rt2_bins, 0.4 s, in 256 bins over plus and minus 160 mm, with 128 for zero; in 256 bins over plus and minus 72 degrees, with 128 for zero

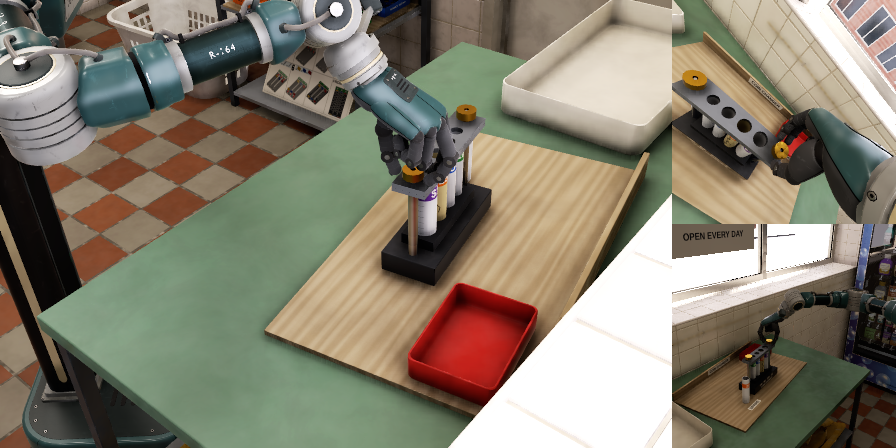R 604 -385 179, -2 0 -100, 92 -39 -1, 32, tips 15 24 124, 24 70 125, 6 70 125, -10 41 62, -22 40 56. Base. Camera 530 -1220 748, -3 79 -61, 100 -1 -5

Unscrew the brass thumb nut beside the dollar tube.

0 128 128 129 128 127 43 192 128 132 129 128 125 129 128 125 129 128 127 130 129 127 131 128 128 128
